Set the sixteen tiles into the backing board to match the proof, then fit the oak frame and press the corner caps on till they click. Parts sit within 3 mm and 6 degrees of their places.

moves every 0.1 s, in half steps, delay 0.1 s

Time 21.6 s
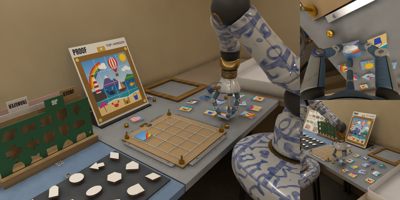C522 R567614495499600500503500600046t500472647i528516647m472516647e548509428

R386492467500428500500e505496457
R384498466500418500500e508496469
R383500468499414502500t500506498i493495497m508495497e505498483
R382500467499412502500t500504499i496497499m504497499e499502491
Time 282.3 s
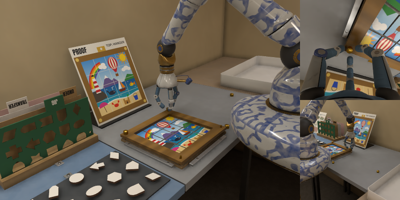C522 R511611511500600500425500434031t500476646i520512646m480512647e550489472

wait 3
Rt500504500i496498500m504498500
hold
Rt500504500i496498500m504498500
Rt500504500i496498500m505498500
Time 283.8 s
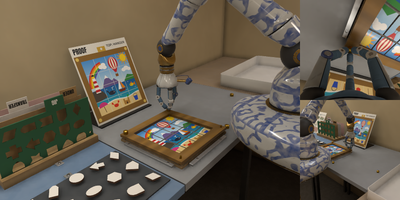C522 R511611511500600500425500434007t500488647i510506647m490506648e550489472

Rt500505497i493496496m508495495
Rt500507497i493496496
R500504500m508496497
R500508500i493496496m508496496
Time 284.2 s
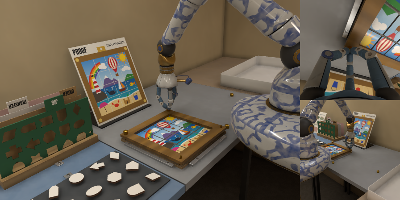C522 R511611511500600500425500434003t500490645i508504646m492505646e550489472

R500512500t500505498i492496496m509495496
R500516500t500506497i491495494m510494494
R502516501i490494494m511494494
Rt500507496i489494493m512493493
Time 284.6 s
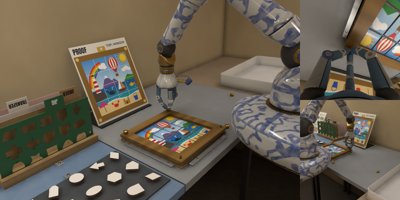C522 R511611511500600500425500434003t500490646i509505646m492505646e550489472

R502514501t500506497i491495495m510494494
R502508501t500503499i493497497m507496497
R503504499
R501500498
R500500500t500502499i495497497m505497497
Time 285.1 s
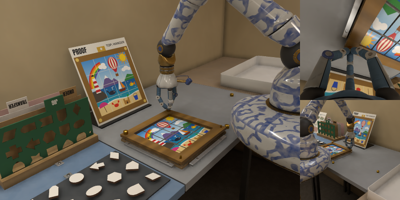C522 R511611511500600500425500434003t500491646i509505646m492505646e550489472

Rt500496500i501501499m499501498
Rt500490501i508505500m492505500
Rt500488501i510506500m489506500
Rt500490501i510506501
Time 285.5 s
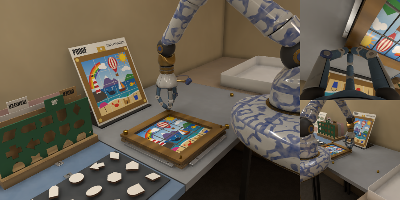C522 R511611511500600500425500434012t500485646i511507646m489507646e550489472

Rt500495500i506503501
hold
hold
R500502500
R501510498
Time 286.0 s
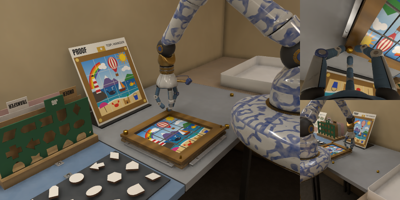C522 R511611511500600500425500434028t500478646i519511647m481511646e550489472

R500512500
R500510500
R500506500
hold
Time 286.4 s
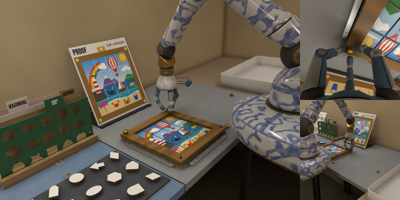C522 R511613511500600500425500434028t500478646i519511647m481511646e549490473

hold
Rt500504500i496498500m504498500
hold
Rt500504500i496498500
Rt500504500i496498500m504498500
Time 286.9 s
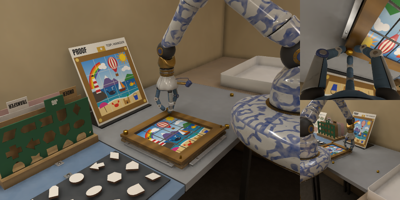C522 R511614511500600500425500434023t500480646i517510647m483510646e549490473

Rt500504500i496498500m504498500
Rt500504500i496498500m504498500
Rt500499500i496497500m504498500
Rt500501499i499499499m501499499
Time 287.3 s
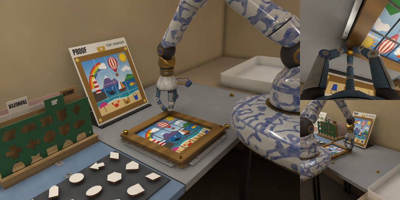C522 R511614511500600500425500434015t500483647i513507647m487508647e549490473

Rt500509496i491495495m509494495
Rt500517492i482490488m518490488
Rt500521489i477487484m523487484
hold
Rt500518490
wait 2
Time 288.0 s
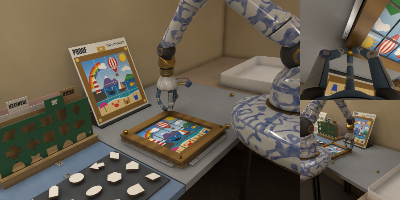C522 R511614511500600500425500434011t500485646i511507646m488507646e549490473

R500496500
R500494500
R500492500
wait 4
R500496500
R500498500t500514493i483490489m517490489
R500498500t500505498i494496497m506496497
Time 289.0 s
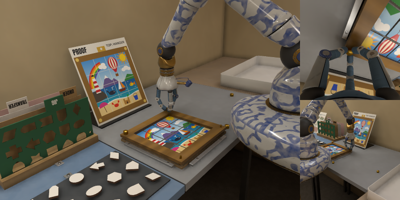C522 R511614511500600500425500434011t500485646i511507646m489507646e549490473

Rt500499500i500501500m499500500
Rt500499500i501501500m499501500
Rt500498500i501501500m499501500
Rt500498499i501501499m498501499
Rt500497499i503502499m497502499
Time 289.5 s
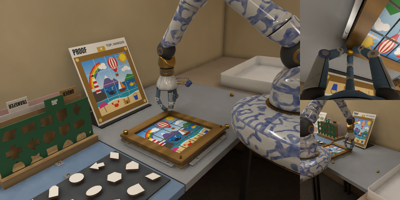C522 R511613511500600500425500434016t500483647i514508647m487508646e549490473

R501500498
Rt500499500m497502500
Rt500499501i502501501m498501501
Rt500497501i504502501m496502501
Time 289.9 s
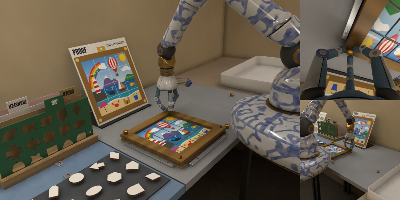C522 R511613511500600500425500434022t500480646i516510646m484510646e549490473

hold
R500498500
hold
Rt500499500i501501500m499500500
R500496500
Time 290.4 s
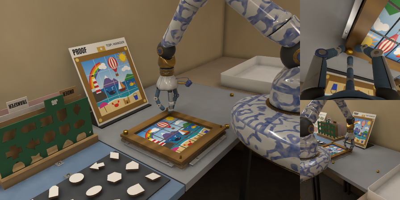C522 R511613511500600500425500434030t500477647i520512647m480512646e549490473

R500490500m499500500
R502476501
R502462501e511480483
R500458500
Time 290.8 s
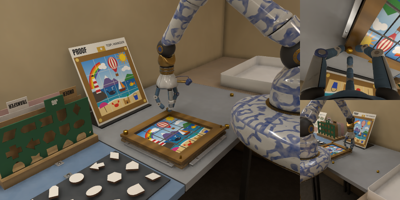C522 R511611511500600500425500434031t500476647i520512647m480512646e550489472

R500464500
R500474500
R500484500
R500492500
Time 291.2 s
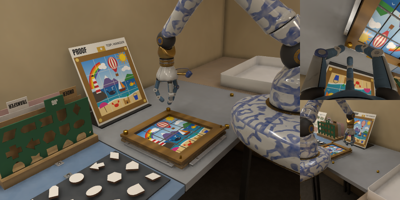C522 R511603511500600500425500434031t500476647i520512647m479512647e553485469

hold
hold
hold
B496500500
B483498500
